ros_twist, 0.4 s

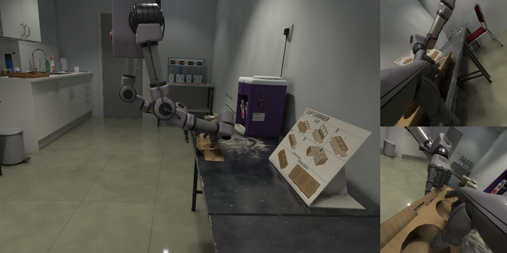R 396 -62 774, -8 20 -98, 14 97 19, 68, tips 14 -1 124, 28 120 117, 5 44 74, -11 40 66, -27 38 59. L 332 34 767, 18 -32 -93, -24 90 -36, 72, tips 15 12 123, 26 -105 125, 5 -44 74, -11 -40 66, -27 -37 60. Base. Camera -81 -1243 1192, 29 93 -25, 96 -28 5

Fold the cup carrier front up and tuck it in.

right_twist: {linear: {x: 0.000, y: 0.001, z: -0.001}, angular: {x: -0.04, y: -0.01, z: -0.01}}
right_gripper: {position: 0.067}
right_thumb: {thumb_x: 0.000, thumb_y: 0.000, thumb_z: 0.000}
right_index: {index_x: 0.000, index_y: 0.000, index_z: 0.000}
right_middle: {middle_x: 0.000, middle_y: 0.000, middle_z: 0.000}
right_ring: {ring_x: 0.000, ring_y: 0.000, ring_z: 0.000}
right_little: {little_x: 0.000, little_y: 0.000, little_z: 0.000}
left_twist: {linear: {x: 0.005, y: -0.004, z: 0.010}, angular: {x: 0.04, y: 0.05, z: -0.01}}
left_gripper: {position: 0.072}
left_thumb: {thumb_x: 0.000, thumb_y: 0.000, thumb_z: 0.000}
left_index: {index_x: 0.000, index_y: 0.000, index_z: 0.000}
left_middle: {middle_x: 0.000, middle_y: 0.000, middle_z: 0.000}
left_ring: {ring_x: 0.000, ring_y: 0.000, ring_z: 0.000}
left_little: {little_x: 0.000, little_y: 0.000, little_z: 0.000}
cmd_vel: {linear: {x: 0.000, y: 0.000}, angular: {z: 0.000}}
